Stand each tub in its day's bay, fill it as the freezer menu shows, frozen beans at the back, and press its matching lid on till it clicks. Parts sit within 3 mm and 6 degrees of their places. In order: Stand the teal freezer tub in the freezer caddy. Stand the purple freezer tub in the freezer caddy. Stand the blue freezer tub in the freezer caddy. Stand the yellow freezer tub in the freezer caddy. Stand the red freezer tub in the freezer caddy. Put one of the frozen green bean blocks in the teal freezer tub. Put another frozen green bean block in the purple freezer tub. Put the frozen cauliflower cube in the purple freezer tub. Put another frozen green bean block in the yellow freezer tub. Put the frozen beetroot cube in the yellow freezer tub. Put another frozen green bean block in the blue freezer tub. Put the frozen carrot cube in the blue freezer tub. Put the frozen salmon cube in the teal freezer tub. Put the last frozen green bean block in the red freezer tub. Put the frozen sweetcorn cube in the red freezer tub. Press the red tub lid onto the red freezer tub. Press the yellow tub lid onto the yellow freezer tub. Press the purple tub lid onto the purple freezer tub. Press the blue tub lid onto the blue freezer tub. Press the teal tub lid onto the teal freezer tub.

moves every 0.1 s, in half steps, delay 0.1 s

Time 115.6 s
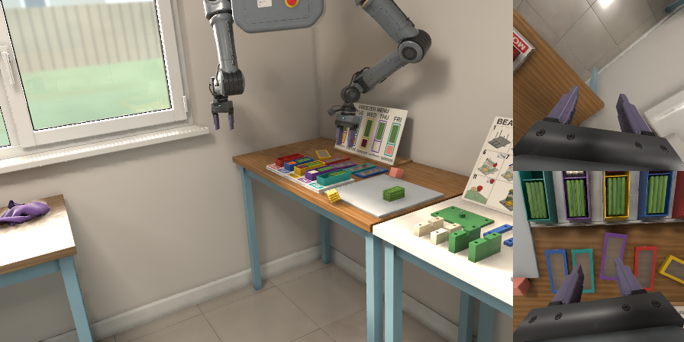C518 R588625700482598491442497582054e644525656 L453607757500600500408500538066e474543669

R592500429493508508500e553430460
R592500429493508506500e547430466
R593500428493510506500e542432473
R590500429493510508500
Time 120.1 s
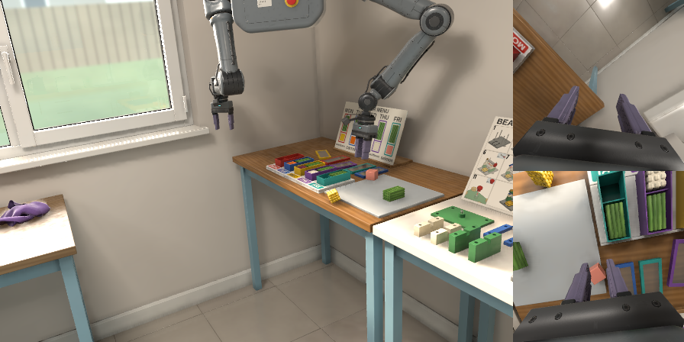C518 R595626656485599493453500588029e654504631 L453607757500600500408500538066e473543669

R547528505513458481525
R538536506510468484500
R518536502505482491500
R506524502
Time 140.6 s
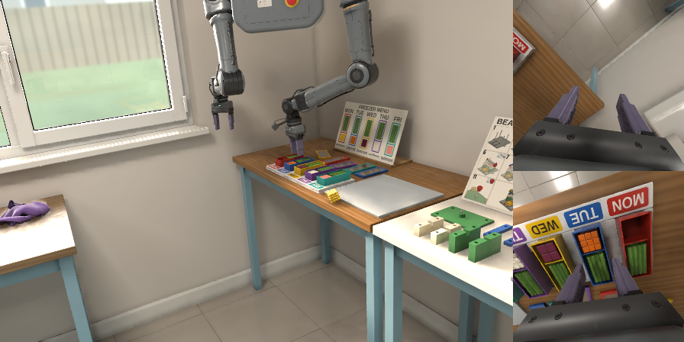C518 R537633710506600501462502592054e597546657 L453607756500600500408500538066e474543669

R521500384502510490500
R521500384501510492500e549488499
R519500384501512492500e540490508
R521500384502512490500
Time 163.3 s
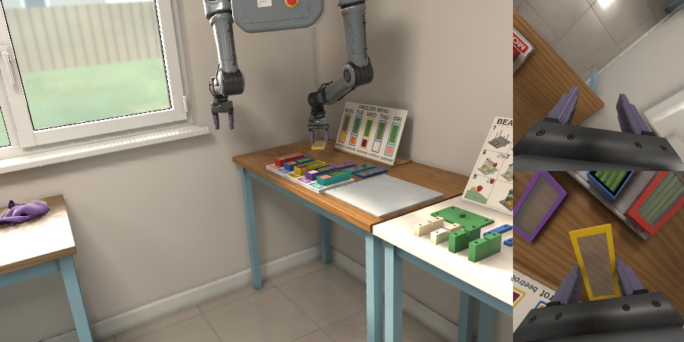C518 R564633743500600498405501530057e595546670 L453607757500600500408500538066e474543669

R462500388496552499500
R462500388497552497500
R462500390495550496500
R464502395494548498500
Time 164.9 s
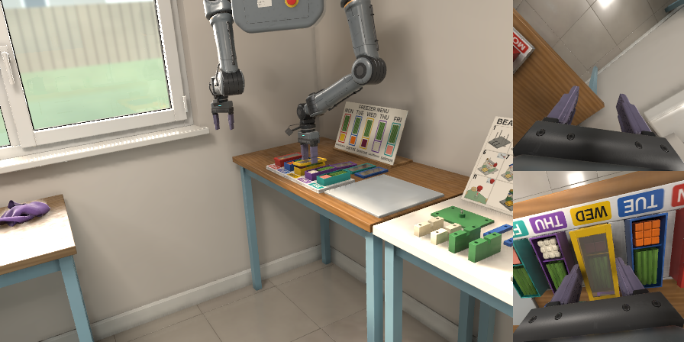C518 R547638694500600491453508588057e598541636 L453607757500600500408500538066e474543669

R498506499501500498500
R497504497502500494490
R499504497
R501504496505500498500
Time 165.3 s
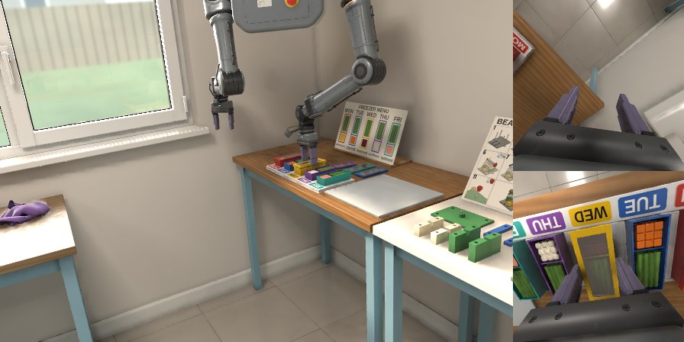C518 R547639694502600492453508588057e598542638 L453607757500600500408500538066e474543669

R501506496510500502500
R503510499513500505500
R502514501509500505500
R500516500
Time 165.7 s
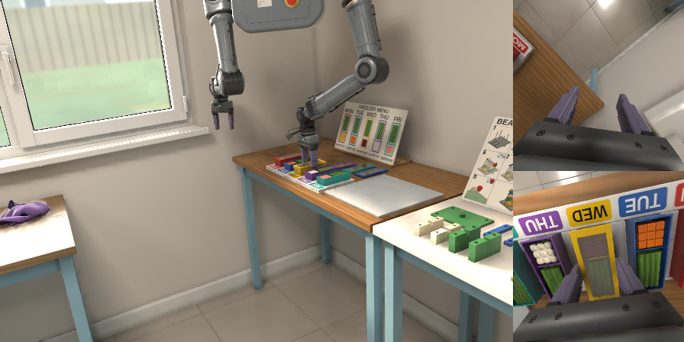C518 R547641693500600500453501589057e600541637 L453607756500600500408500538066e474543669

R500518500
R501524498
hold
hold
R503512499
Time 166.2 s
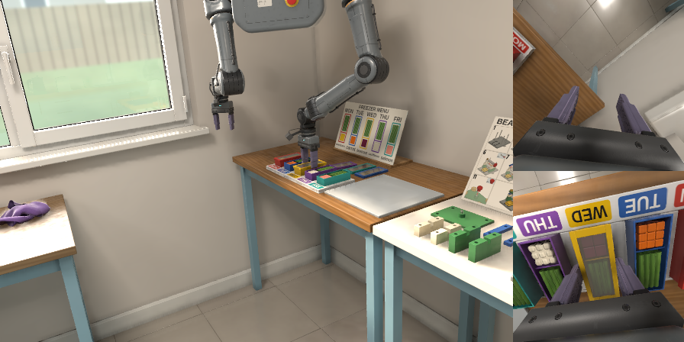C518 R547641693500600500453500589058e600541637 L454607756500600500408500538066e473543669

R501500498
R501496498
R500492500
R499492502
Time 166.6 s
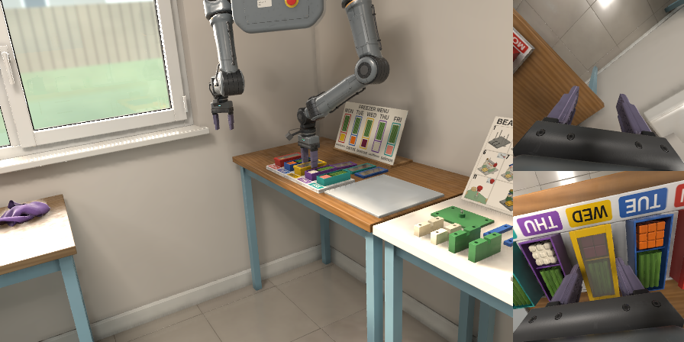C518 R547641693500600500453500588057e600541636 L453607757500600500408500538066e474544669

hold
hold
R502502501
R501506503500500500513
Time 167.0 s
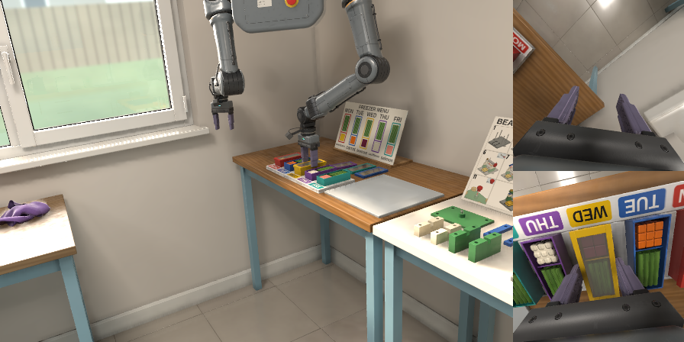C518 R547640693500600500453500588057e601541636 L453606757500600500408500538066e474543669

hold
hold
R502500501
hold
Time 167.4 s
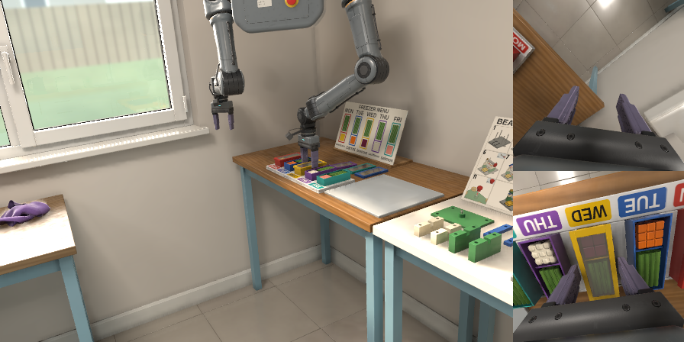C518 R547641693500600500453500588070e600541636 L453606757500600500408500538066e474543669

hold
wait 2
R511484506500502500500
R527468514500504500500
R560470528500508500500
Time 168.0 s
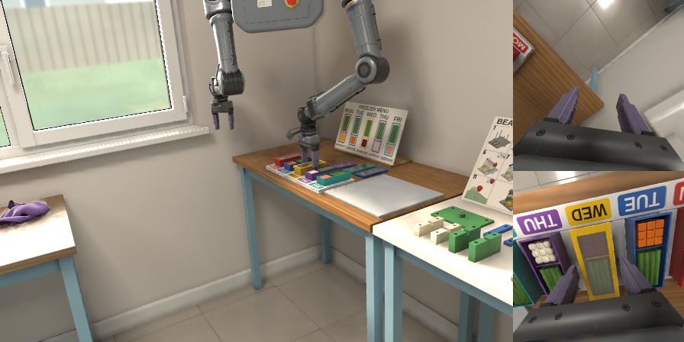C518 R548640694500600500454500589070e601541636 L453607757500600500408500538066e474543669

R587478541500510500506
R601490550500512500500e499492480
R599502549500512500500e486498493
R590518544500510500500
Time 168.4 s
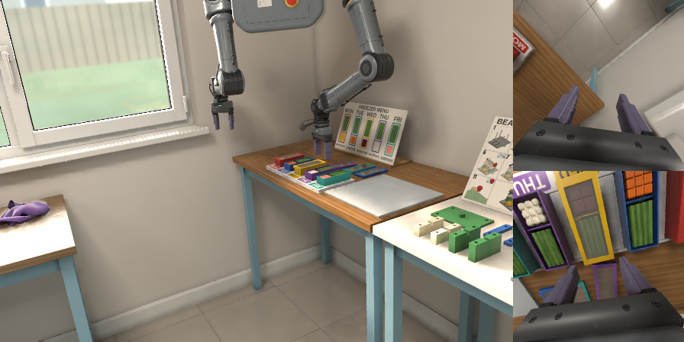C518 R568635704500600500462500592076e601538631 L453607757500600500408500538066e474543669

R575532534500510500500
R549538524
R525538513501504498500
R509524505
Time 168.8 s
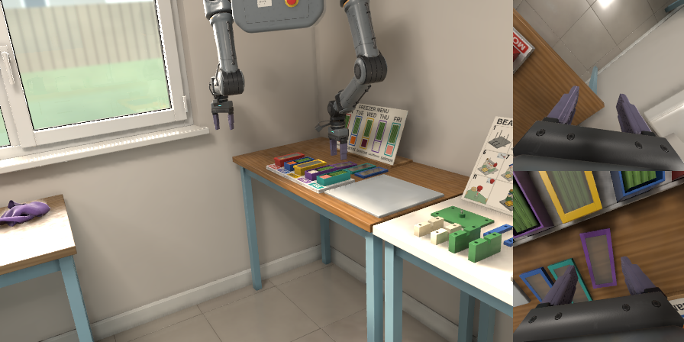C518 R581641710499600500467500594076e598540634 L453607757500600500408500538066e473543669

R501508503
hold
hold
R502514501
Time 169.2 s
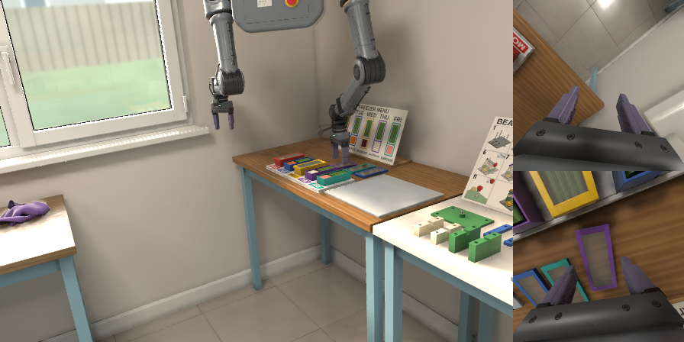C518 R583644711500600500468500595076e598541636 L453607757500600500408500538066e473543669

R503528499
R500532500
R500528500500500500476
R500518500
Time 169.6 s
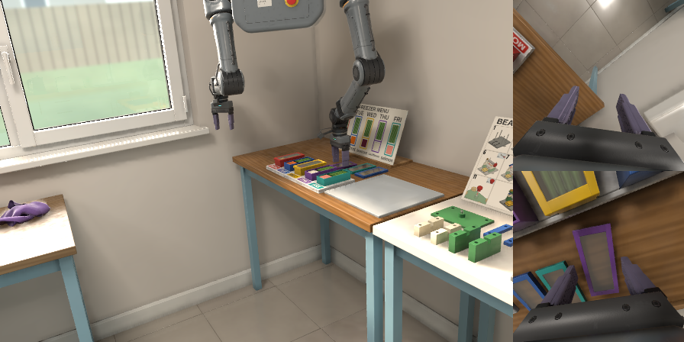C518 R583650711500600500468500595076e597542639 L453607757500600500408500538066e473543669

R500508500
hold
hold
hold
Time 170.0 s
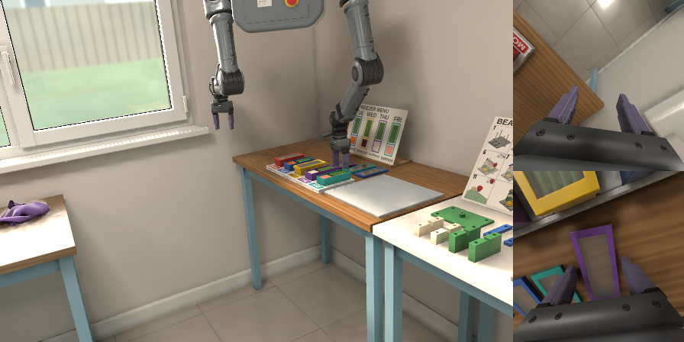C518 R583651711500600500468500595076e597542640 L453607757500600500408500538066e473543669

hold
hold
hold
hold
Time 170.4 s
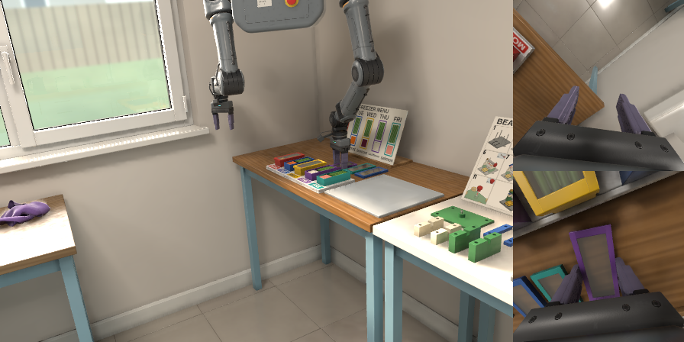C518 R583651711500600500468500595058e597542640 L453607757500600500408500538066e473543669

R500480500
R499456497500500500492
R492430486498498499500
R480414473497496501500e515478448
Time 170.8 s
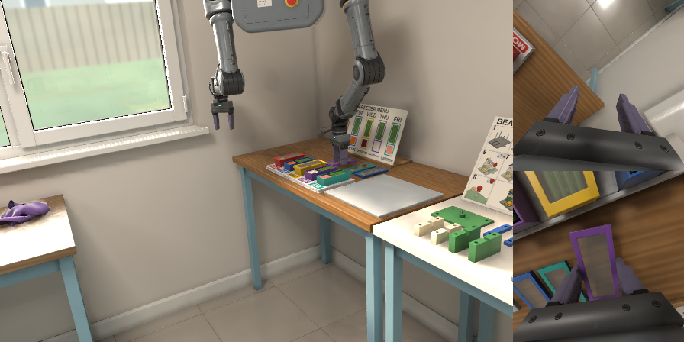C518 R582642710500600500467500594058e598540634 L453607757500600500408500538066e474543669

R460436447496494500500e523474449
R442472419494490500500e530476458
R430494406494488500500
R431500409494488500500
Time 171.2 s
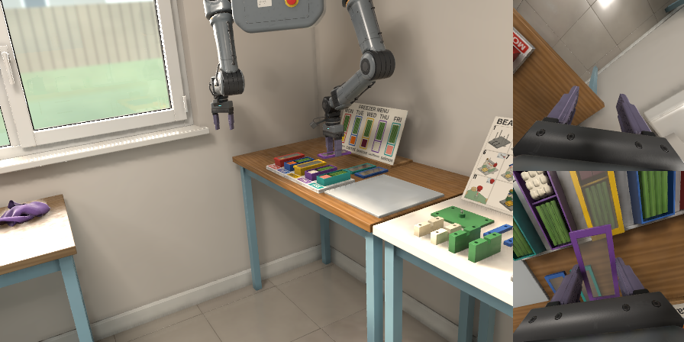C518 R572633697500600497462503592057e602536626 L453607757500600500408500538066e474543669

R437504415493490502500
R444508422493492502500
R458512440496494500500
R471514462497496501500
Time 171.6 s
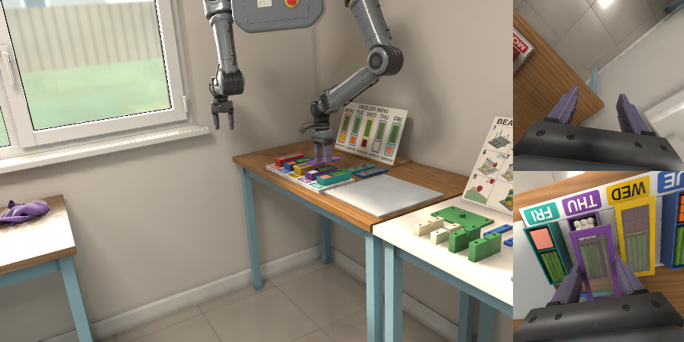C518 R559635678500600492455507589057e608533623 L453607756500600500408500538066e473543669

R485510484
R495504496500498500500
R500500500
hold
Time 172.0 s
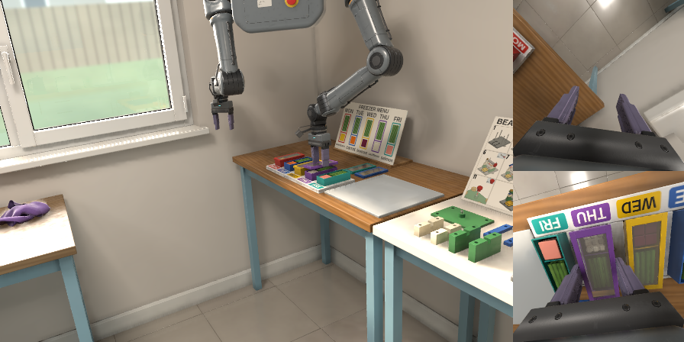C518 R556636675500600492454508588057e608533624 L453607757500600500408500538066e473543669

hold
R499508502
R499514502
R499512502
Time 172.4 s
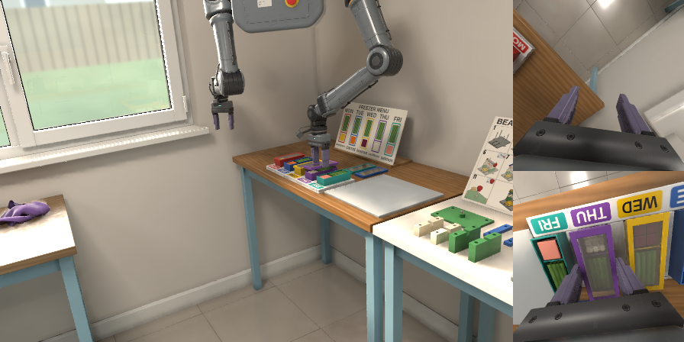C518 R556637675500600491454508588057e608534624 L453607757500600500408500538066e474543669

R500510500
R498506499501500498500
R497504497501500496490
R500504496502500494500
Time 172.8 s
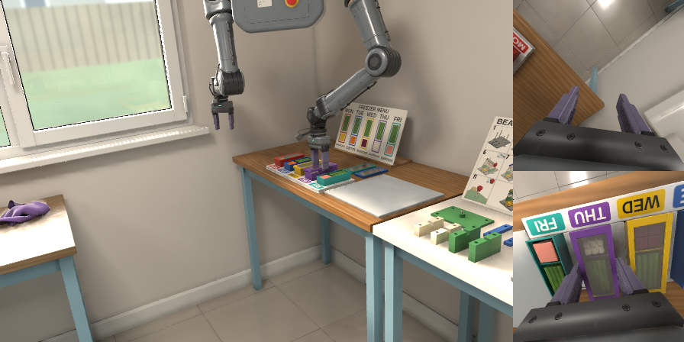C518 R556639675501600492454508588057e607534625 L453607757500600500408500538066e474543669

R502504494503500497500
R501506496509500503500e517494500
R501510498512500507500
R502514501509500503500
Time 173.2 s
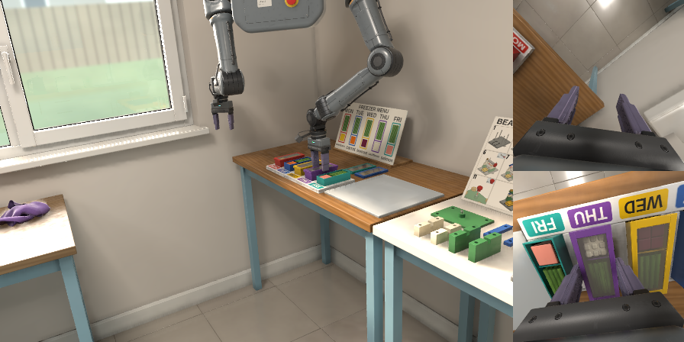C518 R556641674501600497454503589057e609534626 L453607757500600500408500538066e473543669

R500516500504500501500
R500518500
R501524498
hold
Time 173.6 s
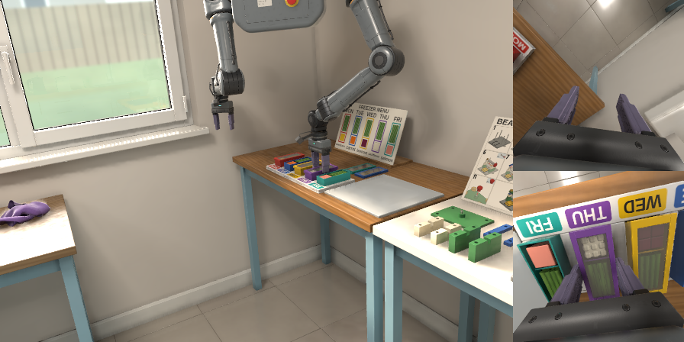C518 R556642674500600500454500589057e610534626 L454607756500600500408500538066e473543669

hold
hold
R501512498
R501500498
R501496498
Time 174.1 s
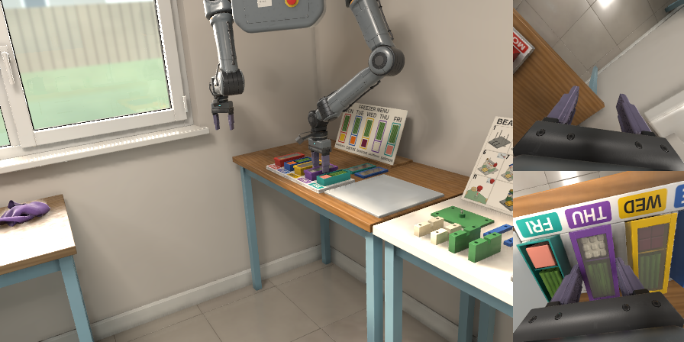C518 R556642674500600500454500589057e610534625 L453607757500600500408500538066e473543669

R500492500
R499492502
hold
hold
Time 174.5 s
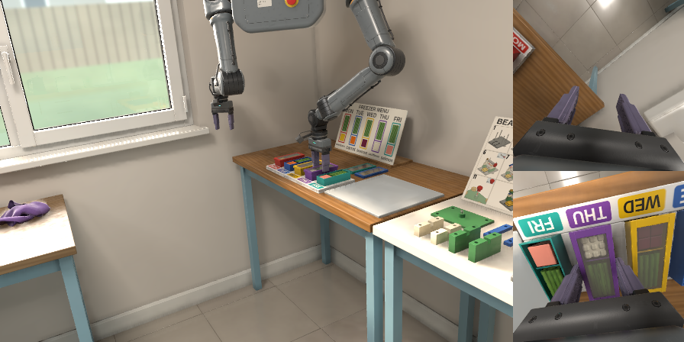C518 R556641674500600500454500589057e610533625 L453606757500600500408500538066e474543669

R500502500
R499506502500500500513
hold
R501502503
hold
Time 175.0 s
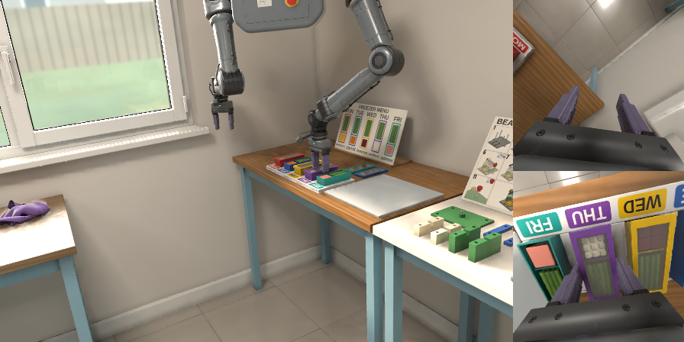C518 R556641675500600500454500589057e610534625 L453606757500600500408500538066e473543669

hold
hold
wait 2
R511482500
R529466502
